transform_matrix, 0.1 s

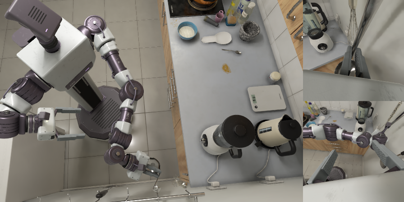R 375 -165 1356, 56 64 -53, 82 -50 26, 104. L 740 -109 1167, 86 29 -41, 20 -95 -25, 11. Camera 684 -117 2120, -19 24 -95, 77 64 1
right matrix: 0.098 0.822 0.560 0.375 0.581 -0.504 0.639 -0.165 0.808 0.263 -0.527 1.356; gripper: 0.104
left matrix: 0.464 0.196 0.864 0.740 -0.132 -0.949 0.286 -0.109 0.876 -0.246 -0.414 1.167; gripper: 0.011

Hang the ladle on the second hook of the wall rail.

right matrix: 0.097 0.822 0.561 0.375 0.582 -0.504 0.638 -0.164 0.807 0.265 -0.528 1.356
left matrix: 0.418 0.086 0.904 0.750 -0.151 -0.975 0.162 -0.112 0.896 -0.204 -0.395 1.165; gripper: 0.051
